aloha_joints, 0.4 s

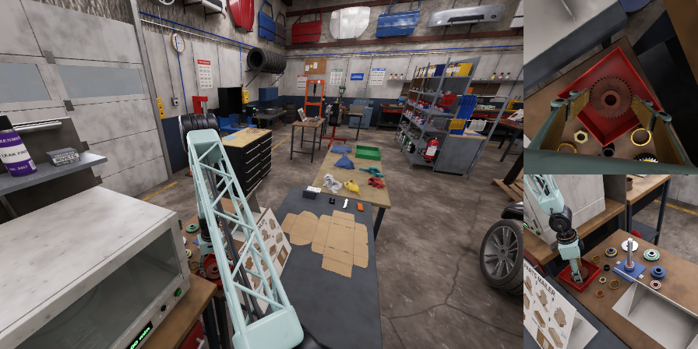R joints 42 61 109 0 11 -3, 562 -481 36, 0 1 -100, 64 77 0, 105. Torso joints 287. Camera 17 125 989, 36 -83 -43, -92 -40 0
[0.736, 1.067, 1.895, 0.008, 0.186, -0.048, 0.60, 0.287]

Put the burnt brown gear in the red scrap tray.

[0.734, 1.079, 1.898, -0.012, 0.164, -0.027, 0.67, 0.287]
